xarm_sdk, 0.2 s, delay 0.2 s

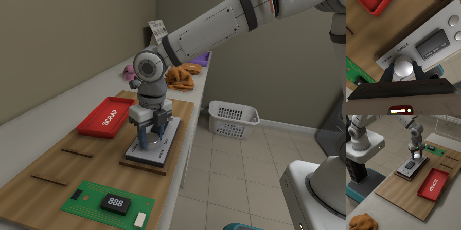R 613 45 918, 0 0 -100, -53 -85 0, 49. Camera 478 432 1258, 17 -84 -52, -97 -24 7
arm.set_servo_cartesian([613.2, 44.8, 917.8, -180.0, 0.0, -31.8])
arm.set_gripper_position(382)

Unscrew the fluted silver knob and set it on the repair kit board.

arm.set_servo_cartesian([613.4, 44.9, 917.6, -180.0, 0.0, -17.0])
arm.set_gripper_position(498)
